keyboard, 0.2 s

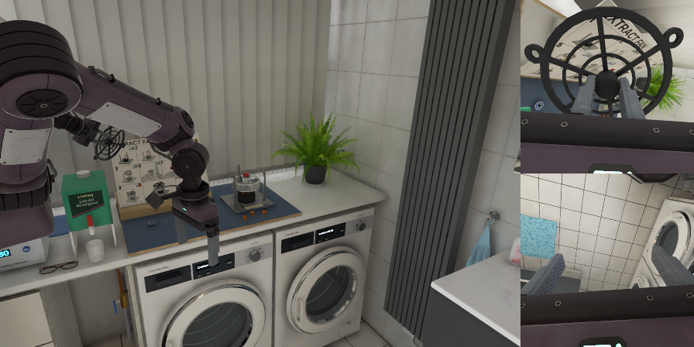R -143 424 667, 0 100 0, -70 0 71, 110. L -648 367 1402, 45 59 67, 47 -79 39, 28. Base. Camera 739, 0 34 94, 100 0 0

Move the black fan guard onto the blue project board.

L> d40 r4 s15 k1 l1 x28
